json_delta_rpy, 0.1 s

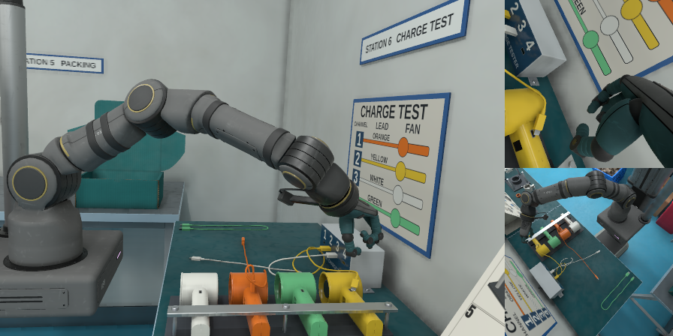R 641 -192 129, 26 -1 -97, 86 46 22, 10, tips 14 24 90, 15 56 91, 5 36 62. Base. Camera 345 -799 356, 15 98 -14, 99 -14 5

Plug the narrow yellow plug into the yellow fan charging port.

{"arm": {"position": {"x": 0.0, "y": 2.8, "z": -3.9}, "rotation": {"roll": 3.6, "pitch": 3.6, "yaw": -5.1}}}
